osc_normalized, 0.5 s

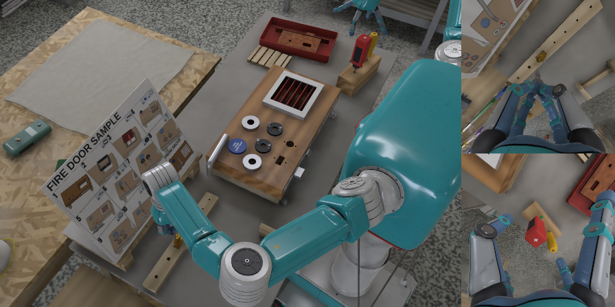R 371 -396 282, -1 1 -100, 0 -100 -1, 100, tips 0 -57 123, 96 0 109, 0 57 123, -90 0 114. L 412 508 178, 0 1 -100, 15 -99 -1, 2, tips 0 6 123, 8 0 123, 0 -10 123, -8 0 123. Base. Camera -47 843 1229, 37 -47 -80, -79 -61 -1

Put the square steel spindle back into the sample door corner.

[0.000, 0.000, 0.000, 0.000, 0.000, 0.000, -0.59, 0.000, 0.000, 0.000, 0.000, 0.000, 0.000, 0.000, 0.000, 0.000, 0.000, 0.000, 0.000, -0.112, -0.719, 0.159, 0.000, 0.000, 0.000, 1.00, 0.000, 0.000, 0.000, 0.000, 0.000, 0.000, 0.000, 0.000, 0.000, 0.000, 0.000, 0.000, 0.000, 0.000, 0.000]
